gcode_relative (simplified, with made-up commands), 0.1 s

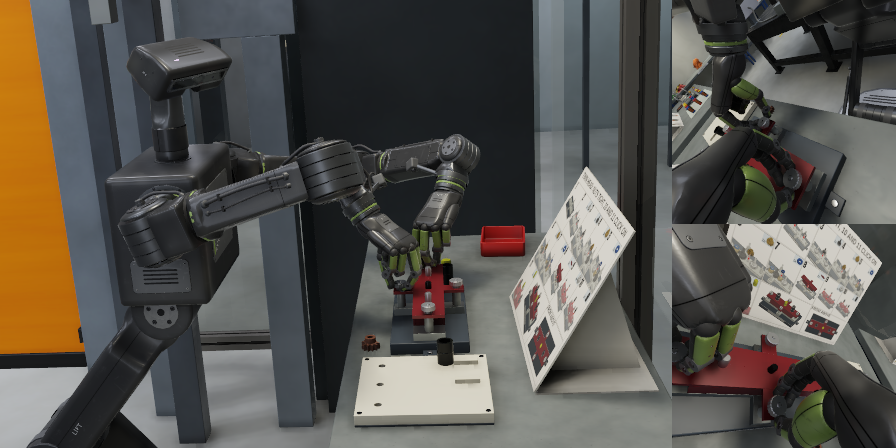R 434 2 85, 0 2 -100, 88 -47 -1, 13, tips 8 32 123, 24 62 125, 6 58 124, -10 41 57, -22 41 52. L 491 126 86, 0 0 -100, 51 86 0, 9, tips 10 -35 123, 25 -65 126, 5 -54 123, -10 -41 57, -22 -41 51. Base. Camera 527 -1688 703, -12 95 -28, 99 10 -7

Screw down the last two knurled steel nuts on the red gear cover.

T1 G91 G1 X-0.1 Y-0.3 Z-0.4 A-0.2 B0.1 C-4.4 S0.4
T2 G91 G1 X0.2 Y-0.5 Z0.2 A0.1 B0.0 C-4.6 S0.0
